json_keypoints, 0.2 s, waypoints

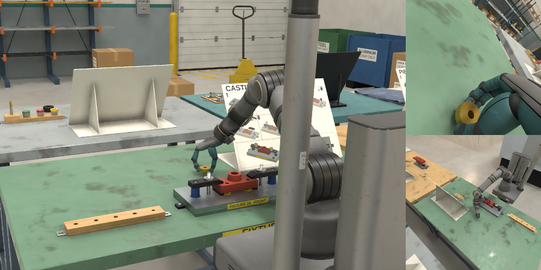R 609 -4 23, 0 0 -100, 71 71 0, 28, tips 13 18 104, 20 58 105, 5 59 105. Base. Camera -764 694 578, 86 -43 -28, -44 -90 2
{"arm": {"points": [609.7, -4.0, 143.3, 592.4, -20.7, 23.3, 626.5, 13.3, 23.3], "thumb": [13.1, 17.9, 104.5], "index": [20.4, 57.9, 105.4], "middle": [5.5, 59.4, 105.3]}, "base": [0.0, 0.0, 0.000]}

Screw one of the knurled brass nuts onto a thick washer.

{"arm": {"points": [609.9, -3.7, 159.9, 597.9, -15.0, 39.9, 621.2, 8.3, 39.9], "thumb": [15.1, 38.9, 98.5], "index": [18.8, 48.8, 103.4], "middle": [4.5, 48.4, 101.3]}, "base": [0.0, 0.2, 0.000]}
